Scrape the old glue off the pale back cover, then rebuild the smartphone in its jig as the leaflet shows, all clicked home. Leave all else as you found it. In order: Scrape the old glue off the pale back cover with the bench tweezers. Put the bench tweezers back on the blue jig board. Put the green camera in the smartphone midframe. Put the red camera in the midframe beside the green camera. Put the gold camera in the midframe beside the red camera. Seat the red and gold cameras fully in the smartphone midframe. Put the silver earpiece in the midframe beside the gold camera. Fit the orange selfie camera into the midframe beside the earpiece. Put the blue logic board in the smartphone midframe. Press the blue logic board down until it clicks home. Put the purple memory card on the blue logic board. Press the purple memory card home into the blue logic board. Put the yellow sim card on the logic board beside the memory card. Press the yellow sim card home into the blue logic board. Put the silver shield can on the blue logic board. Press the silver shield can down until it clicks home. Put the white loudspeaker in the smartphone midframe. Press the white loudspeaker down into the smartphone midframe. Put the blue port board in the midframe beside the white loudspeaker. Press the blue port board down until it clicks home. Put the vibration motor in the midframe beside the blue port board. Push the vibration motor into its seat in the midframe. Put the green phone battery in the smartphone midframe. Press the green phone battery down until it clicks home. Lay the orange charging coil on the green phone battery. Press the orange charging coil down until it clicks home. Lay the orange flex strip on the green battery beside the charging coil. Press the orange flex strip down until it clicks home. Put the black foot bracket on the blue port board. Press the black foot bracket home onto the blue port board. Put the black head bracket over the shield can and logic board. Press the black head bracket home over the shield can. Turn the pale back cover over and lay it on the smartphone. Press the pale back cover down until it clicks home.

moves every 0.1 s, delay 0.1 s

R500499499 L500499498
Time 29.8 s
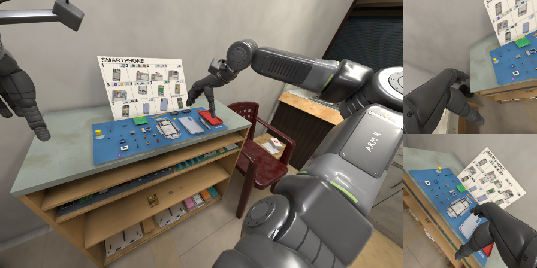C535 R505559371500600500422500562096t515488623i521606624m504606625r487607622l472604602e590518314 L425544307500600500578500438096t515512623i521394624m504394625r487393622l472396602e410517223 E448530

R500495498e503505504 L501496498e500502503
R501488498e506509509 L501488498e500504506
R501479498501500501500e507507512 L502479498501500501500e501501508
R502473498e506503513 L502473497e504497508
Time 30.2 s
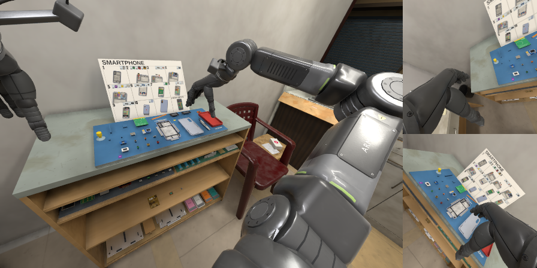C535 R504559371500600500422500562096t515488623i521606624m504606625r487607622l472604602e590521317 L424544308500600500578500438096t515512623i521394624m504394625r487393622l472396602e409520225 E448530

R501470497e503497513 L502470497e506493508
R500471498e500492511 L500471498e507491508
R499475499e500488508 L499475499e507490506
R499478499e500487506 L499480499e506489505
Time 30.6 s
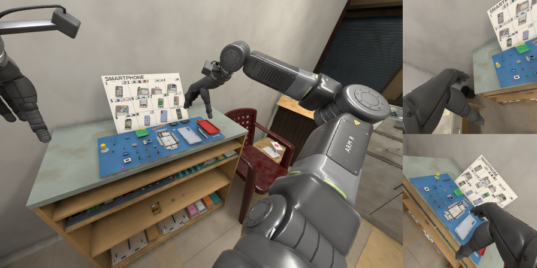C534 R499558375499600500421499562096t515488623i521606624m504606625r487607622l472604602e586531326 L420543311499600501579501438096t515512623i521394624m504394625r487393622l472396602e406528231 E448530

R499479499e500486505 L499480499e506489505
R499478499e500485505 L499479499e506490505
R499479499e499484505 L499479499500500499500e507492507
R499482500e500485505 L499483500e506495507
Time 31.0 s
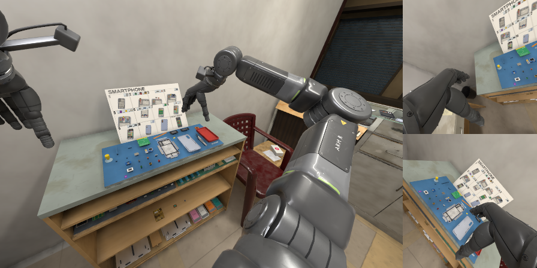C532 R495560378499600500421499562096t515488623i521606624m504606625r487607622l472604602e582535330 L416545314499600500579501438096t515512623i521394624m504394625r487393622l472396602e404533235 E448530

R499489500500500499500e499492505 L498490500e505502509
Le504505508
R499500499 L499501499
hold
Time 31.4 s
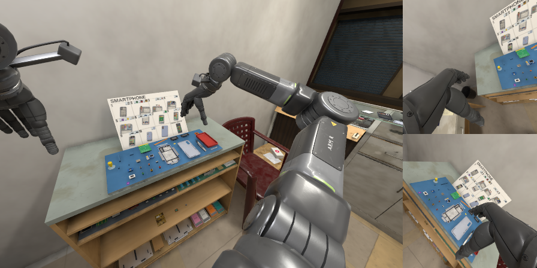C532 R493563380500600500421500562096t515488623i521606624m504606625r487607622l472604602e580537334 L413548316500600500579500438096t515512623i521394624m504394625r487393622l472396602e403540239 E448530

L500498498500500500500
hold
hold
B503495497
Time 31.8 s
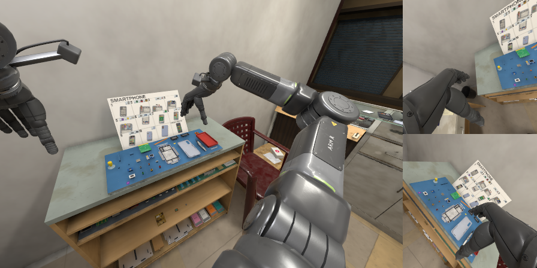C532 R493562380500600500421500562096t515488623i521606624m504606625r487607622l472604602e580537334 L413548316500600500579500438096t515512623i521394624m504394625r487393622l472396602e404540239 E448530

B509487491
B515477483
B521468476
B526459471
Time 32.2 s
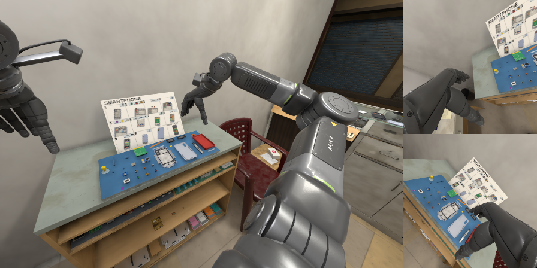C531 R493562380500600501421500562096t515488623i521606624m504606625r487607622l472604602e579537334 L414547316500600501579500438096t515512623i521394624m504394625r487393622l472396602e404540238 E448530

B531453467
B534447462
B536443459
B537441458
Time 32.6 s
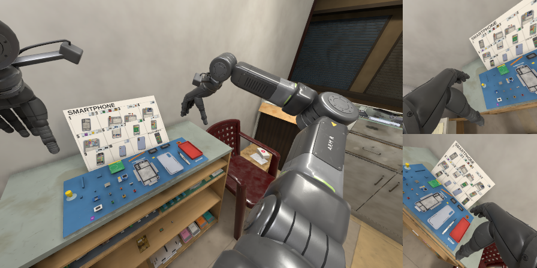C532 R493562380500600500421500562096t515488623i521606624m504606625r487607622l472604602e579537332 L414548316500600500579500438096t515512623i521394624m504394625r487393622l472396602e404540235 E448530

B537442458
B536443459
B533447462
B531451466
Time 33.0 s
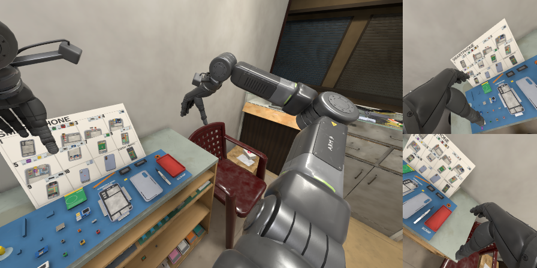C532 R493563379500600500421500562096t515488623i521606624m504606625r487607622l472604602e578537331 L413548316500600500579500438096t515512623i521394624m504394625r487393622l472396602e404540234 E448530

B526459471
B522467476
B516476482
B510485489
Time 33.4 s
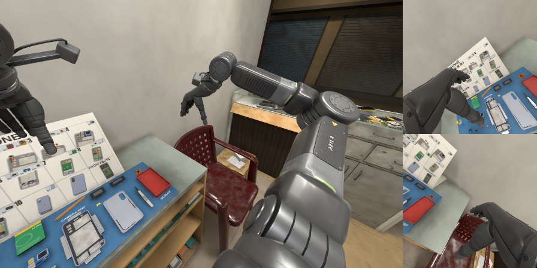C532 R493563379500600500421500562096t515488623i521606624m504606625r487607622l472604602e579537331 L413548315500600500579500438096t515512623i521394624m504394625r487393622l472396602e403540235 E448530

R499498496500500500500
hold
hold
hold
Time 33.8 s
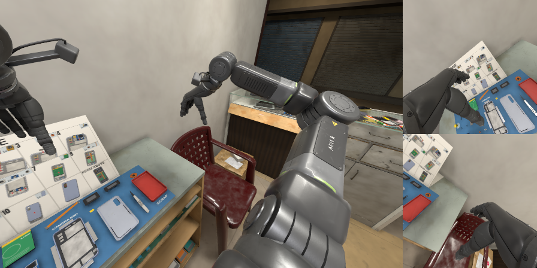C532 R493562379500600500421500562096t515488623i521606624m504606625r487607622l472604602e580536333 L413547315500600500579500438096t515512623i521394624m504394625r487393622l472396602e403540238 E448530

hold
hold
hold
hold
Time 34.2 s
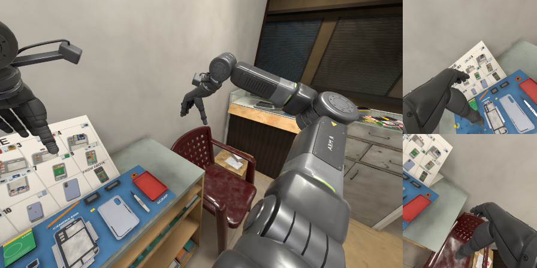C532 R493563380500600500421500562096t515488623i521606624m504606625r487607622l472604602e580537333 L413548316500600500579500438096t515512623i521394624m504394625r487393622l472396602e404540239 E448530

hold
hold
hold
E504501
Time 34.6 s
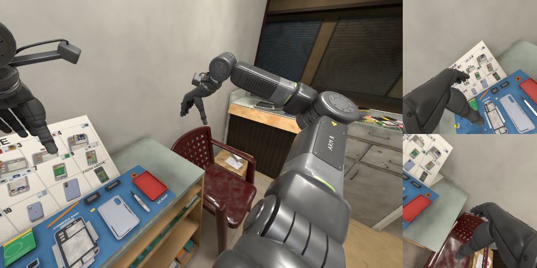C532 R493562379500600500421500562096t515488623i521606624m504606625r487607622l472604602e580537334 L413548316500600500579500438096t515512623i521394624m504394625r487393622l472396602e404540239 E448530

E522508
E552520
E587533
E617544
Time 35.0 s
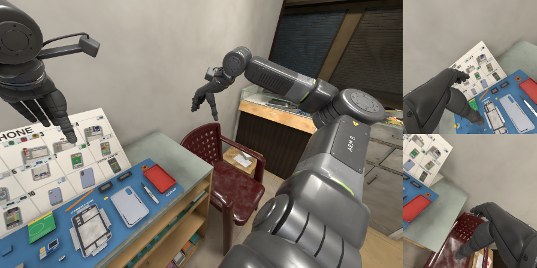C534 R510561379500600500429500570096t515488623i521606624m504606625r487607622l472604602e591536324 L424547325500600500571500430096t515512623i521394624m504394625r487393622l472396602e405539250 E454533

E634551
E635551
E621546
E593535
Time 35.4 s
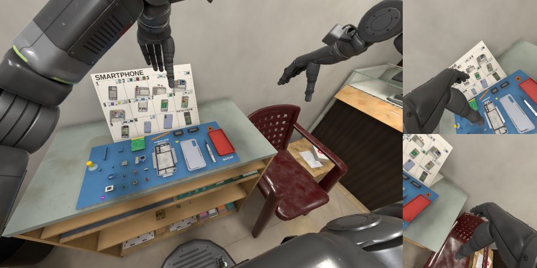C547 R586557354500600500474500597096t515488623i521606624m504606625r487607622l472604602e627531265 L484542352500600500526500403096t515512623i521394624m504394625r487393622l472396602e430534296 E485544

E556522
hold
hold
hold
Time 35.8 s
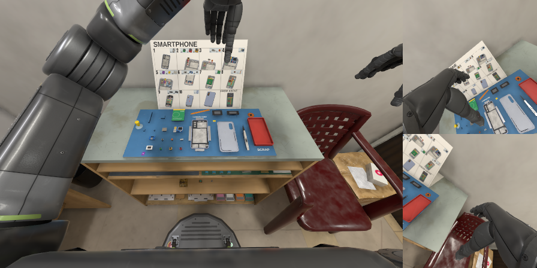C552 R614555330500600500499500600096t515488623i521606624m504606625r487607622l472604602e632529233 L515540353500600500501500400096t515512623i521394624m504394625r487393622l472396602e448533312 E500550

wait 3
Lt501500500i500499500
Lt520488503i501493497m500496500r500499500
Lt550458495i502483492m500486497r499491497l499498499
Lt559428477i504468479m500466488r498484494l495492495
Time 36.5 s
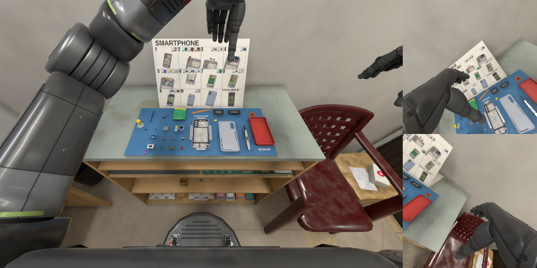C552 R615555329500600500500500600096t515488623i521606624m504606625r487607622l472604602e632529232 L515540352500600500500500400096t526507625i521392623m504392625r487392621l472396602e449532312 E500550

Lt536411458i505470478m500466485r496470483l491486489
Lt496420455m500471482l490485486
Lt479450470r497484488l493490490
Lt481479489m501492493r499494494l496494493
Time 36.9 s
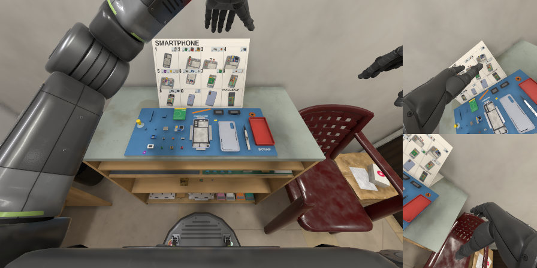C552 R615555329500600500500500600096t515488623i521606624m504606625r487607622l472604602e632529232 L515540352500600500500500400036t572409580i526363604m504353608r484363606l463382591e449532312 E500550

Lt491497502i501500500m501508507r499500500l499498497
Lt494507511i502510508m500558522r501526515l500510508
Lt488515516i503518513m500602497r505580511l507550517
Lt480520515i502520513m501596455r507600472l515579491
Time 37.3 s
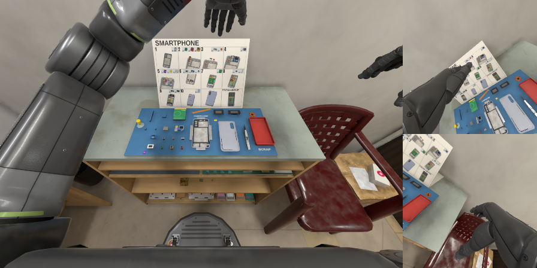C552 R615555329500600500500500600096t515488623i521606624m504606625r487607622l472604602e632529232 L515540352500600500500500400011t556402583i527369610m504383624r483374613l462386595e449532312 E500550

Lt479515509i501514507m506554439r506572443l516569460
Lt486509504m503511461r503528448l513533451
Lt494504500i500502500m499500486l506505471
Lt499503501i500501500m499500496l500500489
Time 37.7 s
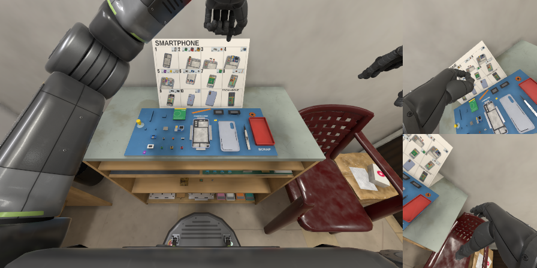C552 R615555329500600500500500600096t515488623i521606624m504606625r487607622l472604602e632529232 L515540352500600500500500400000t534420595i528391623m506459567r490463565l478463561e449532312 E500550

Li500499499r500499495
Rr500498500 Lt500502500i501497498
Ri501500500m501500500r500475500l501490505 Lt500501499m500500499r500500498
Ri502500500m502500500r501445484l504460505 Lt499500499r500500499
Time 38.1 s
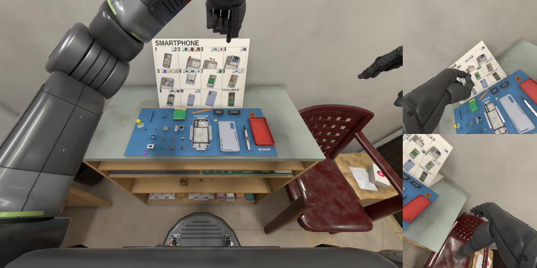C552 R615555329500600500500500600096t515488623i521606624m504606625r487605622l472604602e632529232 L515540352500600500500500400000t533422595i528394624m505460564r490462559l478463555e449532312 E500550

Rr502440459l507438484
Ri502500500r502460446l506447457
Rl503474455
Rl500496472
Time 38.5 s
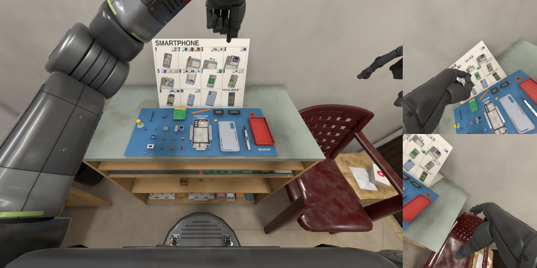C552 R615555329500600500500500600096t515488623i523605624m506606625r489540576l479539578e632529232 L515540352500600500500500400000t532422594i528394624m505460564r490463559l478463555e449532312 E500550

Rr501500495l500500493
R496500500500498500500t500503501i500494501m500497500l501501496 L498501500500502500500
R487507501500493500500t500509501i500488501m500491500r500500499 L497510501501508499500e487505502
R477515502501487501500t500511501i500486501m500488500 L496522502501516499500e475511504
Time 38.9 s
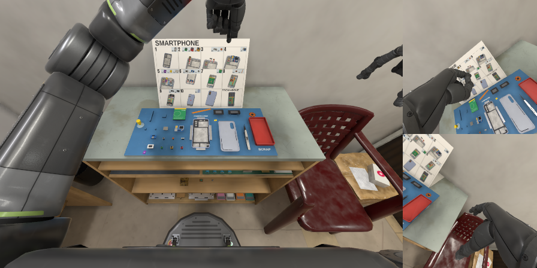C552 R614555329500600500498500600096t515489623i524602625m506605625r490540566l479539561e632529232 L515541353500600500498500400000t532422594i528394624m505460564r490463559l478463555e449533313 E500550

R471520503501483501500t500511500i500488500m500488500l500500499 L494533503502523498500e465516504
R469521503501481501500t500511500i500489500m500488500 L494538503502528498500e462525503
R468521503501481501500t500513500i500489500m500488500 L493541504502530497500e464532502
R468521503501481501500t500514500i500489500m500488500 L494541504501530497500e469538500
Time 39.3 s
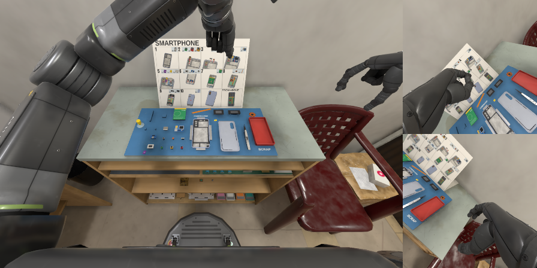C552 R603563330499600501475499597069t515503624i524586626m506589625r490540566l479539560e633534235 L514554354502600502467503406000t532422594i528394624m505460564r490463559l478463555e436539314 E500550

R469522503501481501500t500512500i500488500m501488500 L494542504501530497500
R470521503501481501500t500511500i500488500m501488500 L494541504502530498500
R469521503502481502500t500510500i500487500m500488500 L494541504502529498500
R469521503502481502500t500509500i500494500m500488500 L494541504502529497500
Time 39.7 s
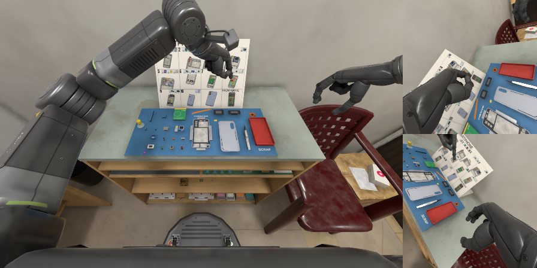C552 R591572332497600501451498587039t515518624i524571626m507574625r490540566l479539560e633533238 L512571356506600502432506427000t532422594i528394624m505460564r490463559l478463555e425554313 E500550

R469521503501481502500t500509500i500495500m500495500 L494541504502530497500
R469521503501481501500t500503500m500495500 L494541504502530497500
R469521503501481501500t500504500m500498500 L494541504502530498500
R469521503502481502500t500502499i500498499m500497499 L494541505502530498500
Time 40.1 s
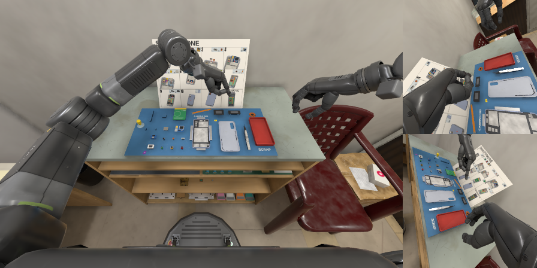C552 R579581333495600501430496571023t515527624i524564626m506566626r490540566l479539560e632529246 L511587358510599501409510460000t532422594i528394624m505460564r490463559l478463555e421567311 E500550

R470521503501481502500t501509498i499495498m500495498r500500498l500500498 L494540504503530498500
R469522502501481502500t500502500i500499500m500499500r500501500l501500500 L494539504503528498500
R469521502501481501500t500500501i500502501m500501501r500500501 L496533502502523498500
R469521502502482501500t499497501l500500501 L497526501501516498500
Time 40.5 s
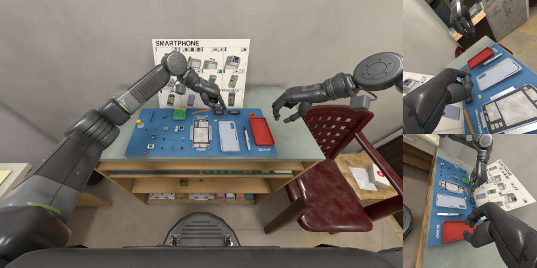C552 R567590335493600501414494551015t516532624i523562625m506562625r490540565l479539559e628527256 L509603360513599500401513498000t532422594i528394624m505460564r490463559l478463555e425576309 E500550

R469521503502481501500 L498522500501509499500
R469521503501481502500 L498519500
R469521503501481502500 L498518500
R471521502501483502500 L499516499
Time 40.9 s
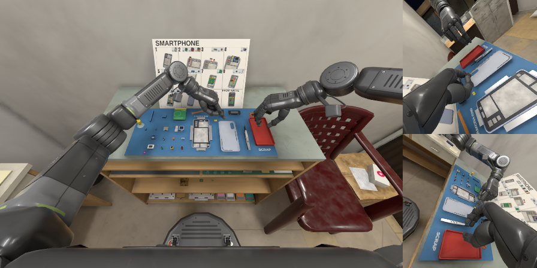C552 R555599336491600500404492527020t515530624i524564626m506564626r490540566l478539560e623528269 L508612360514599499401514509000t532422594i528394624m505460564r490463559l478463555e428580309 E500550

R477519501501486501500 L499510499
R485516500501490500500
R492513500
R496511499
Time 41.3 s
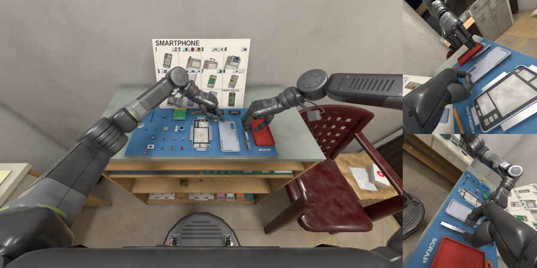C552 R547607337491600500401491509020t515530624i524564626m506564626r490540566l478539560e618532279 L509616360514599499401514509000t532422594i528394624m505460564r490463559l478463555e429583308 E500550

R498511499
R499511499
R499511499
R499509499
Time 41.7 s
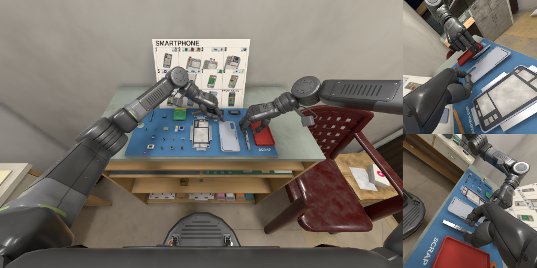C552 R547612337490600500401490509020t515530624i524564626m506564626r490540566l478539560e618534281 L508616360514599499401514509000t532422594i528394624m505460564r490463559l478463555e429583308 E500550

R499506499
hold
hold
hold
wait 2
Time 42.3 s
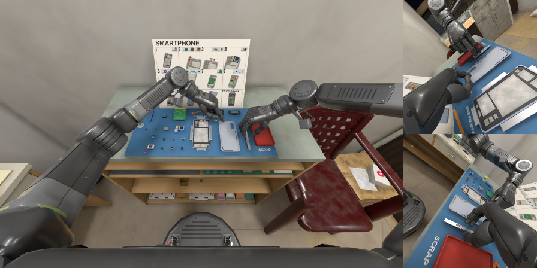C552 R547614337490600500401490509020t515530624i524564626m506564626r490540566l478539560e617536282 L508616360514599499401514509000t532422594i528394624m505460564r490463559l478463555e429583308 E500550

hold
R499498499 L499498498
R498497498
hold
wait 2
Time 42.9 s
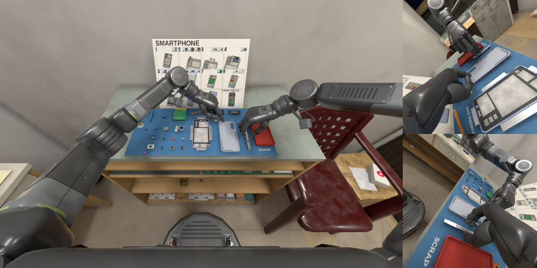C552 R547614337490600500401490509020t515530624i524564626m506564626r490540566l478539560e617536282 L508616360514599499401514509000t532422594i528394624m505460564r490463559l478463555e429583308 E500550

R497504499t500501500i500498500m500499500 L496504499
R496509498500499501500t500505499i500496499m500497499r500500499l501500499 L495510499
R496510497t500502500i500498500m500499500r500501500l501500500e497504505 L495512499
R498507498e496498504 L498510499
R499503499i500501500e497497503 L499508498e499501500
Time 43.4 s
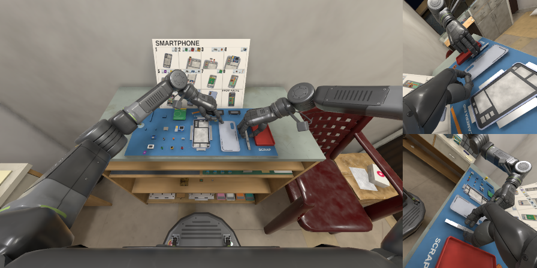C552 R546617336489599500401489508014t515532624i524561625m506562625r490540566l479539559e617537283 L507619360514599499401514509000t532422594i528394624m505460564r490463559l478463555e428584307 E500550

Re499499501 L499509498i500497498
L499507499500500501500i500497498
Li500497498
Li500497497
